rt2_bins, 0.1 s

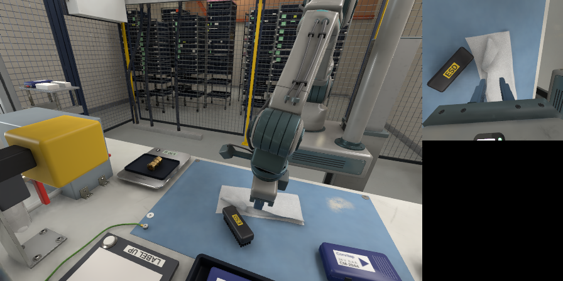R 179 490 49, 6 -35 -94, 5 -93 35, 30. Camera 167 887 379, 31 -85 -42, -94 -35 2

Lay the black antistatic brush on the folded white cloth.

0 137 119 129 138 127 118 255
